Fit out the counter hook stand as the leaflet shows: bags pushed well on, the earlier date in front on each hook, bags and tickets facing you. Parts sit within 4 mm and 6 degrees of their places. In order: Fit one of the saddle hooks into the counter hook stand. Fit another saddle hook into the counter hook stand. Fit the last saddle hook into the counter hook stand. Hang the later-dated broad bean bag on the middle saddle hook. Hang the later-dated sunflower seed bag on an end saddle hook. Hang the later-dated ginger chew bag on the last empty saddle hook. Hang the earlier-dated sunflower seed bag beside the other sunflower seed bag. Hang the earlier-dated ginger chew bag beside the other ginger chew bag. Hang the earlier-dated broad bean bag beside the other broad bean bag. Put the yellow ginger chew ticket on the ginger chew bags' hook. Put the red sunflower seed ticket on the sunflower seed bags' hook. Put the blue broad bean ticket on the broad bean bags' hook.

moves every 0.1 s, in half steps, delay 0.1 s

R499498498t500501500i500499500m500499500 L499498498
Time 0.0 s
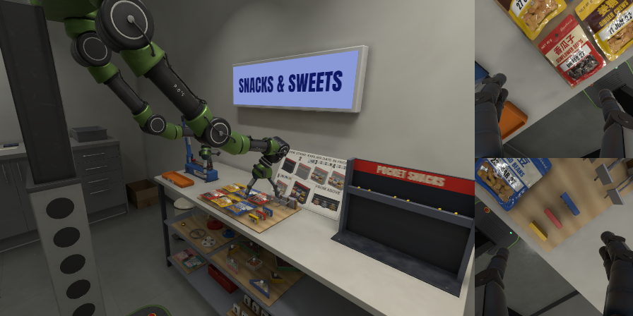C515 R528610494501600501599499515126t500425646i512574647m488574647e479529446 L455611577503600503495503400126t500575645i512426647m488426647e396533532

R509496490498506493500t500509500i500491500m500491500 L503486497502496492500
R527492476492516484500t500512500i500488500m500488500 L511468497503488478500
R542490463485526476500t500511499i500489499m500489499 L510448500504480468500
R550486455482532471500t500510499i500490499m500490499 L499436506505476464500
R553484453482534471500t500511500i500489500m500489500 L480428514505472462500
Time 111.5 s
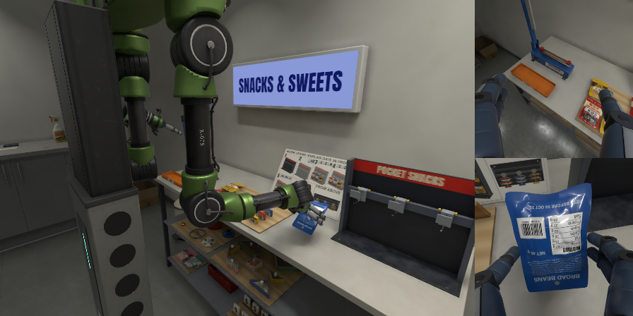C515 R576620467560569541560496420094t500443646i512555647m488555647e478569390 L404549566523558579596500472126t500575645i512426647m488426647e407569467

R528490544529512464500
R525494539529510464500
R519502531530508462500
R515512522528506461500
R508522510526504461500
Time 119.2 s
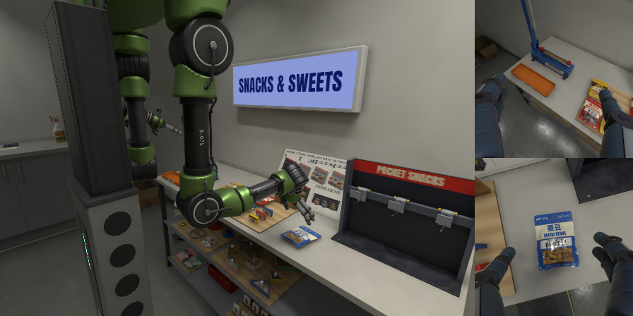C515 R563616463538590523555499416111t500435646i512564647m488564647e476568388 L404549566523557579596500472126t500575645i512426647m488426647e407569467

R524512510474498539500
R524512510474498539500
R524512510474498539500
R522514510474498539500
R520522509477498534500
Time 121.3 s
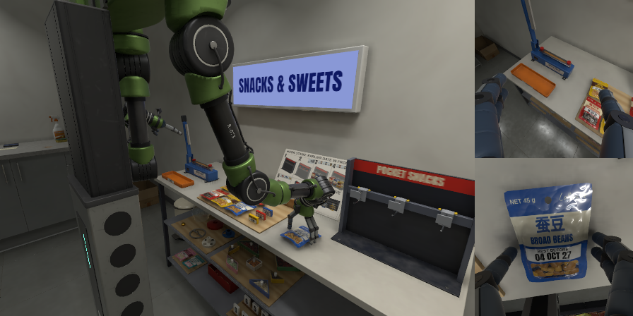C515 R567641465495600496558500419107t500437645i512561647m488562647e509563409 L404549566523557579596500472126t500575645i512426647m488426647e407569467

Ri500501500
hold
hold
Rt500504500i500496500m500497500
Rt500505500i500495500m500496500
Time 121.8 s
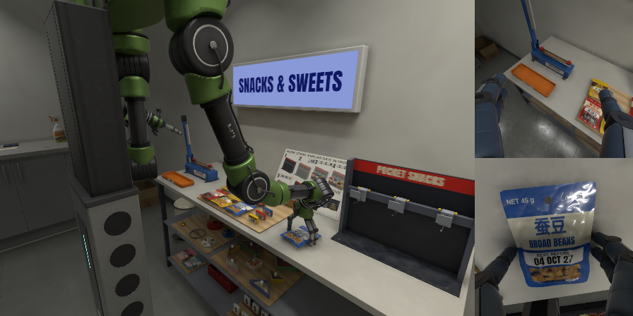C515 R567642465496600496558499419108t500437645i512562647m488562647e509563409 L404549566523557579596500472126t500575645i512426647m488426647e407569467

Rt500505500m500496500
Rt500502500i500494500m500496499
Rt500500501i500493501m500501500
Ri500493501
Ri500493501
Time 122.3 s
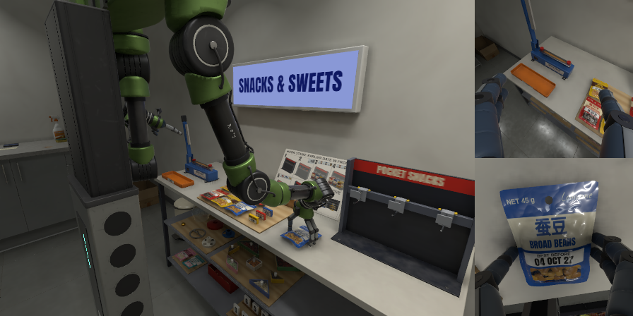C515 R567642465496600496558499418102t500440646i512559646m488560646e509563409 L404549566523557579596500472126t500575645i512426647m488426647e407569467

Rt500502500i500497501m500497500
Rt500505500i500495501m500494500
hold
Rt500505501i500494501
Ri500493501
Rt500505501
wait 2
R499468498t500504500i500495501m500497501
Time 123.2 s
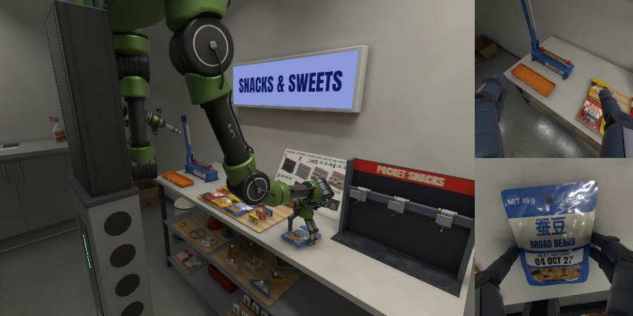C515 R567642465496600496558499418098t500442646i512558646m488557646e509563409 L404549566523557579596500472126t500575645i512426647m488426647e407569467

R499434498
R503404495502498499500t500503500
R507392489503498495500
R516388477509498488500i500497500
R525388463515498481500
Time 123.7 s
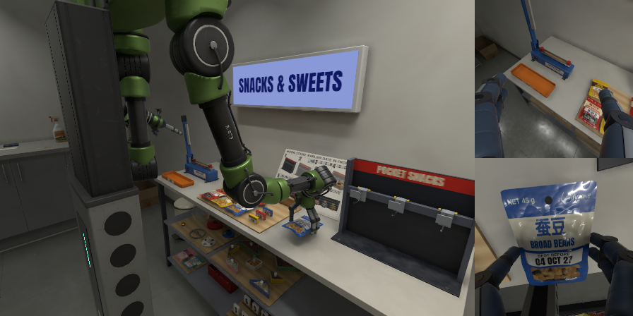C515 R568628464497600498559500419096t500442646i512556647m488556647e507564407 L404549566523557579596500472126t500575645i512426647m488426647e407569467

R537388449523496475500m500499500
R546388439528494470500
R551388434529494466500
R553388433529494464500
R553390433530494462500m500498500
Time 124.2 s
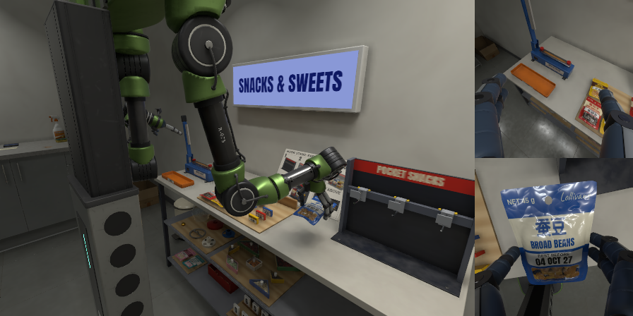C515 R577605454517597515561502421096t500443646i512555646m488556647e501566400 L404549566523557579596500472126t500575645i512426647m488426647e407569467

R554390431532494462500
R554390431532494462500t500503500m500498500
R554390431531494464500
R553388433531494464500
R553388433530494462500
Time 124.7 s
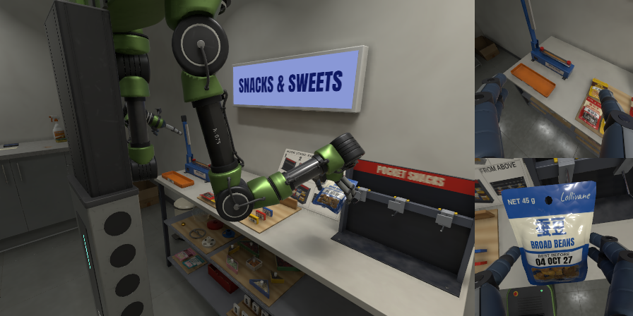C515 R589582441539584537565503424095t500443645i512555646m488556647e499567395 L404549566523557579596500472126t500575645i512426647m488426647e407569467

R553390433530494462500
R554390431530494462500
R556390431532494462500
R551396436531494464500
R536426453523496475500
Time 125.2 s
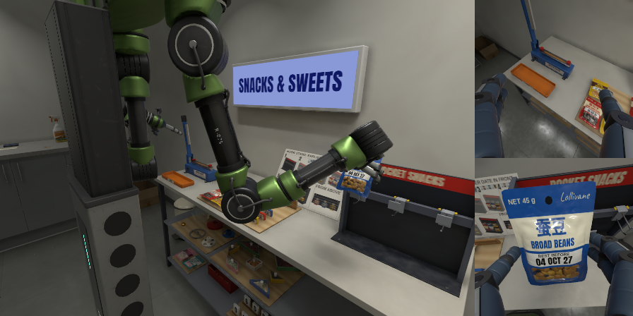C515 R601559428557561556569502428095t500443645i512555646m488555647e505566390 L404549566523557579596500472126t500575645i512426647m488426647e407569467

R519458474
Rt500503500i500496500m500497500
hold
hold
hold
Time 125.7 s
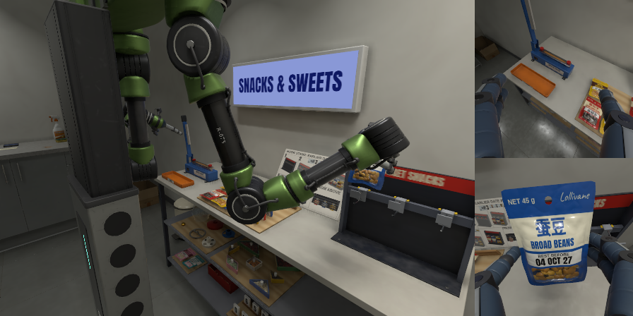C515 R605551423560552561570501429094t500444645i512554646m488555647e509564388 L404549566523557579596500472126t500575645i512426647m488426647e407569467

R496500499 L496502499
R498508500e498508500 L498508500e500508500
R498520500e498520500 L498520500e500520500
R498532500e500534500 L498532500e500534500
R498544500e500546500 L498544500e500544500
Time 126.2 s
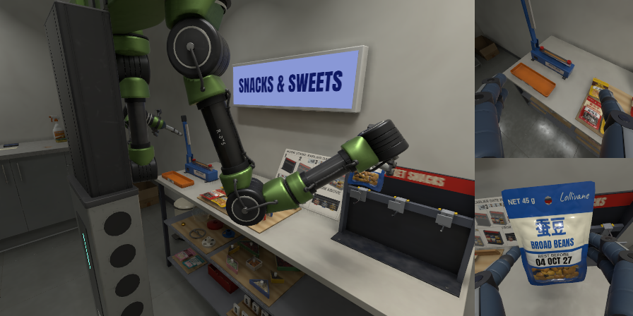C515 R605554423561551561570501429093t500444645i512554646m488554647e508566388 L404551566523557579596500472126t500575645i512426647m488426647e407570467

R498554500e498552501 L499556498e503552497
R497564497e494556501 L497566497e504554491
R497562497e496556501 L497564497e504554493
R497558497e498556501 L496558499e501554496
R498554500e500554500 L498554500e500554500
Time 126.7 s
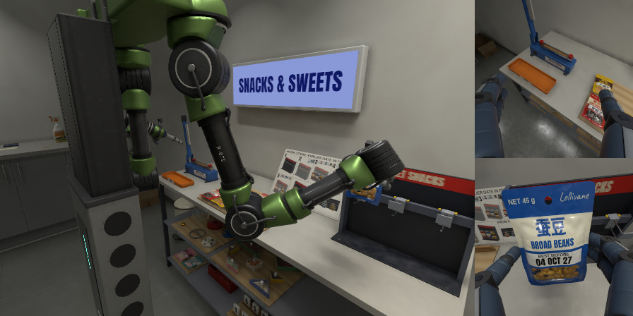C515 R605565423560551561570501429093t500444645i512554646m488554647e508576388 L404563566523557579596500472126t500575645i512426647m488426647e408580466

R498554500e500554500 L498554500e500554500
R498550500e500554500 L498552500e500554502
R498552500e500554500 L498554500e500554500
R498550500e500554500 L498552500e500554502
R498552500e500554500 L498554500e500554500
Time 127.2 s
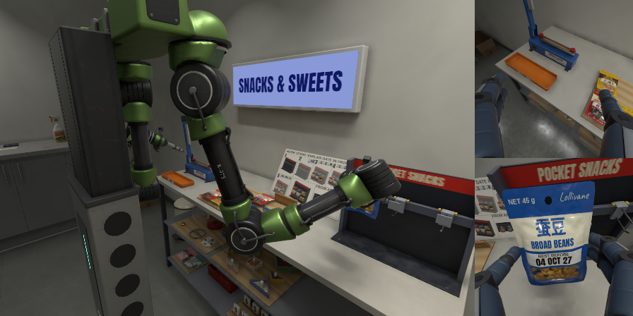C515 R605577423561551561570501429093t500444645i512554646m488554647e508587388 L404574566523557579596500472126t500575645i512426647m488426647e408591466

R498550500e500554500 L498552500e500554502
R498550500e500554500 L498550500e500554502
R498550500e500554500 L498552500e500554502
R498552500e500554500 L499554498e500554500
R497552497e500556500 L497554497e500554500
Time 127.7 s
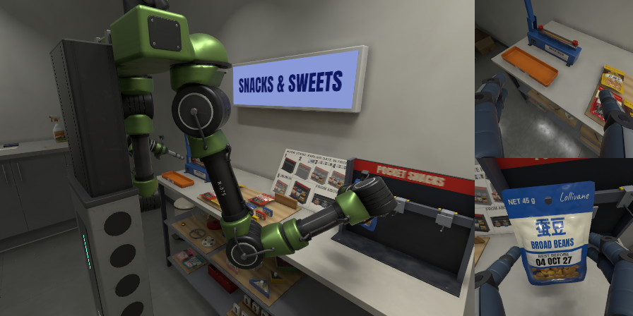C515 R605588423561551561570501429093t500444645i512554646m488554647e508598388 L404585566523557579596500472126t500575645i512426647m488426647e408602466

R497552497e500556500 L497552497e500556502
R499552498e500556500 L498552500e500556502
R498554500e500556500 L498556500e500556500
R498554500e500556500 L498556500e500556500
R498554500e500556500 L498556500e500556500
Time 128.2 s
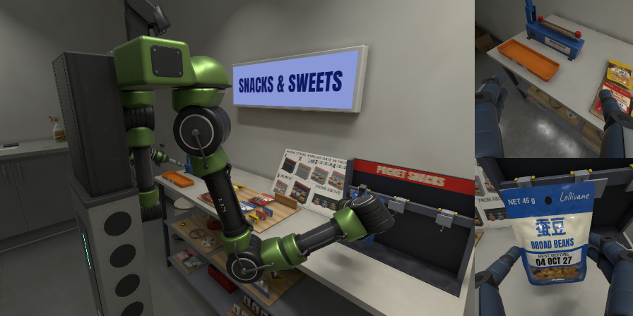C515 R605599423561551561570501429093t500444645i512554646m488554647e508609388 L404596566523557579596500472126t500575645i512426647m488426647e408613466

R498550500e500556500 L498552500e499556504
R498542500e504554499 L498544500e496556507
R498530500e504544499 L498532500e496546509
R498518500 L498518500e497528505
hold
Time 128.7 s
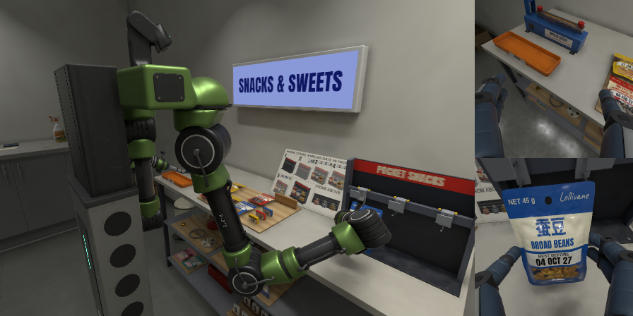C515 R605608423561551561570501429093t500444645i512554646m488554647e508620388 L404606566523557579596500472126t500575645i512426647m488426647e407624467

hold
hold
R526498469503500497500
R553498443506500493500
R571500445506500491500
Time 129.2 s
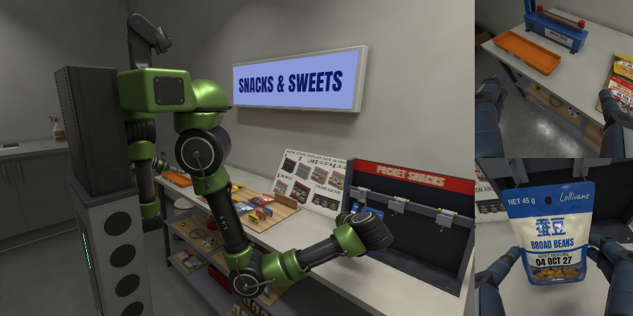C515 R607609421561550561570501429093t500444645i512554646m488554647e509621387 L404606566523557579596500472126t500575645i512426647m488426647e407626467

R574504467
R570508499
R564510518
R542508521
hold
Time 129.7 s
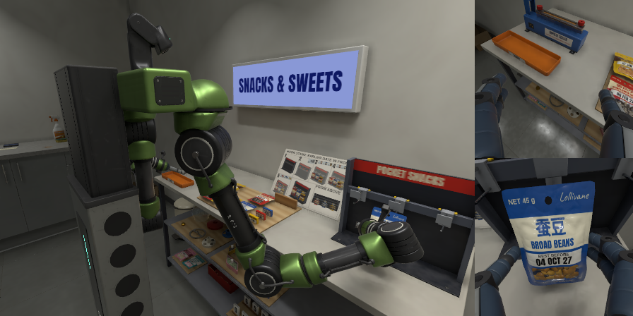C515 R622610418562547563571501429093t500444645i512554646m488554647e520617384 L404606566523557579596500472126t500575645i512426647m488426647e407626467

R505500503500500498500
R500498500
hold
hold
R505500503498502501500
R511500507495504503500
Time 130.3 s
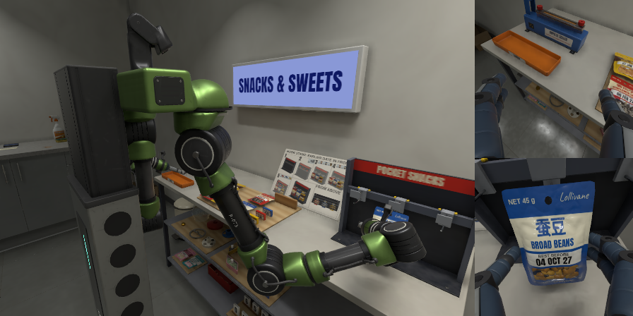C515 R624610419563547563571500429093t500444645i512554646m488554647e522616385 L404606566523557579596500472126t500575645i512426647m488426647e407626467

R512502509
R510504509
R508506508
R506504508
R505502505
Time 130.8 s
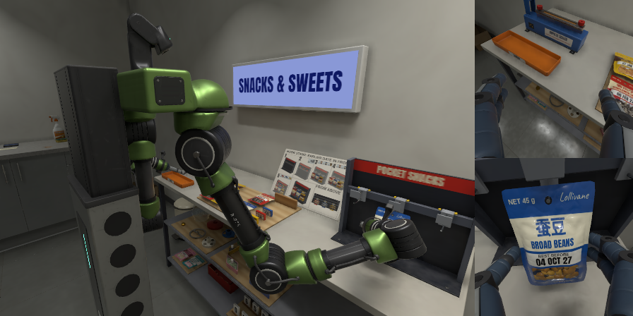C515 R626612420563549561569500428093t500444645i512554646m488554647e524616385 L404606566523557579596500472126t500575645i512426647m488426647e407626467

hold
hold
hold
R503504505505500495500
R510508511511500488500
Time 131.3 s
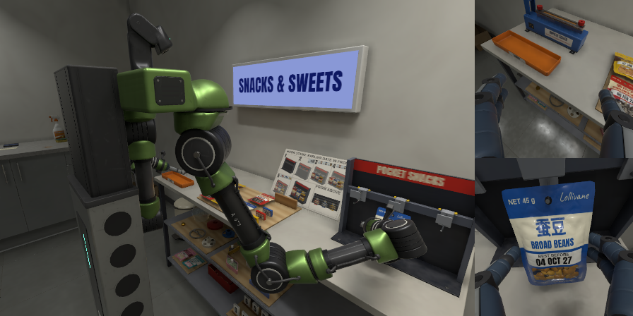C515 R627612421563549561569500428093t500444645i512554646m488554647e524615386 L404606566523557579596500472126t500575645i512426647m488426647e407626467

R513512515516500483500
R517514516517500480500
R518512519520500478500
R520510519520502478500
R523506522520502478500
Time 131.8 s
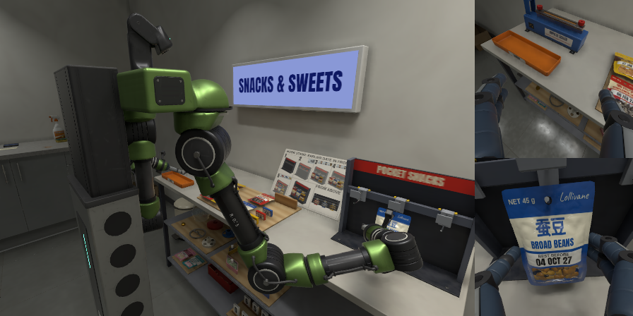C515 R631614425568533565570500428093t500444645i512554646m488554647e522616386 L404606566523557579596500472126t500575645i512426647m488426647e407626467

R527504525519500480500
R530504530517500481500
R532502530517500481500
R531500532517500481500
R530500528516500483500
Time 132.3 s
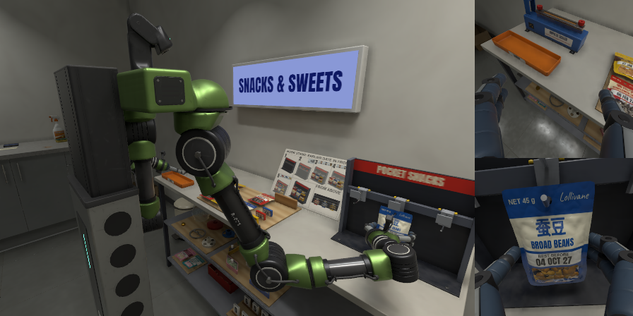C515 R637615430571515568569499428093t500444645i512554646m488554647e523616387 L404606566523557579596500472126t500575645i512426647m488426647e407626467

R521504522512500486500
R511506513
hold
hold
hold
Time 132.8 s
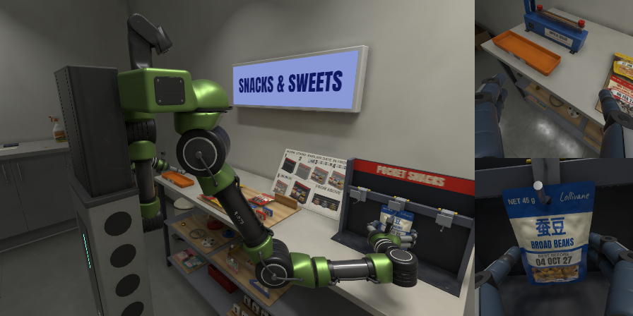C515 R641616434572505569569499428093t500444645i512554646m488554647e527614388 L404606566523557579596500472126t500575645i512426647m488426647e407626467

hold
Rt500501500i500499500m500499500
Rt500499500i500500501m500500501
Rt500498500i500502500m500502500
Rt500497500i500503500m500503500
Rt500496500i500504500m500504500
Rt500493500i500508500m500508500
Ri500507500
hold
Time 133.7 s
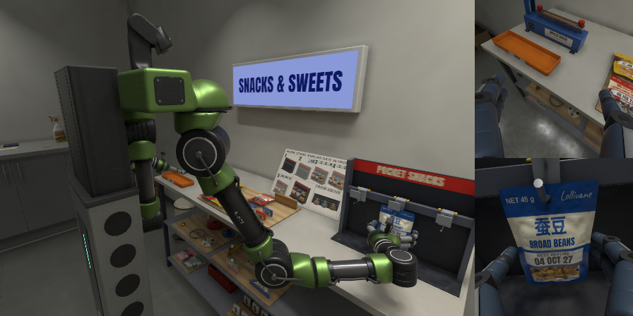C515 R641616434572506569569499428106t500437645i512561646m488561647e527614388 L404606566523557579596500472126t500575645i512426647m488426647e407626467

hold
hold
hold
hold
R476498480500500502500
R452494460497500503500
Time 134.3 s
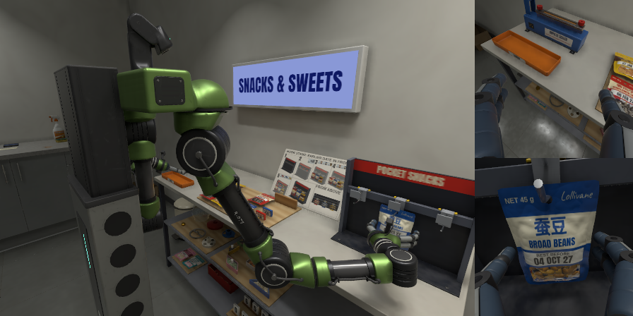C515 R641616434572506569569499428111t500435645i512564646m488563647e527614388 L404606566523557579596500472126t500575645i512426647m488426647e407626467

R423488442489502512500
R404480440481502520500
R392474445475502527500
R386472460472502530500
R387476491474502531500
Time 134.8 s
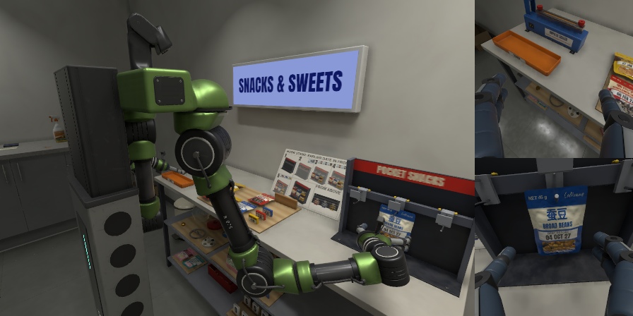C515 R624613423571521567568499427111t500435645i512564646m488563647e515620386 L404606566523557579596500472126t500575645i512426647m488426647e407626467

R388482520474502529500
R390486554477500525500
R391490576480500522500
R393492591483498520500
R396494598483498520500
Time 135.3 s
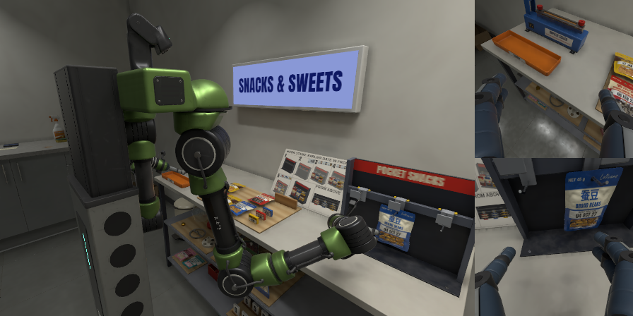C515 R602611430566545560568499426111t500435645i512564646m488563647e501624390 L404606566523557579596500472126t500575645i512426647m488426647e407626467

R399494601483498520500
R403494604483500520500
R409496605481500520500
R414498609480498522500
R421500615480498522500
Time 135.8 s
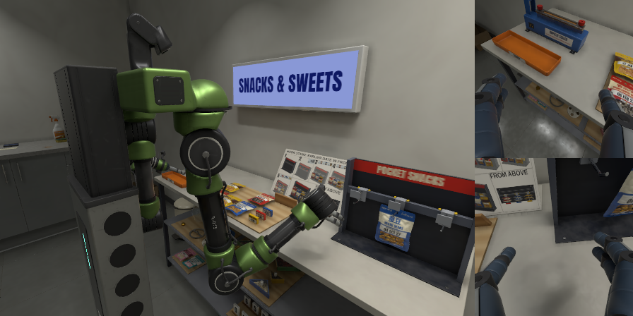C515 R582611452558562553568499426111t500435645i512564646m488563647e492625393 L404606566523557579596500472126t500575645i512426647m488426647e407626467

R426500618480498524500
R431502623478500523500
R436504627477500525500
R442506630477500525500
R444508630477498527500
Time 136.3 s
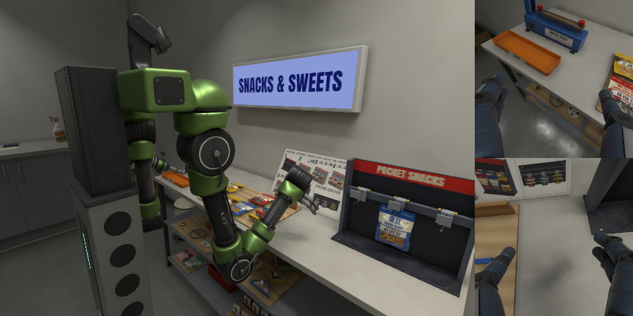C515 R567612477546578541568499426111t500435645i512564646m488563647e498624402 L404606566523558579596500472126t500575645i512426647m488426647e407626467

R446508631477498527500
R447508633477500527500
R447508633475500527500
R447508633475500527500
R447508633475500527500
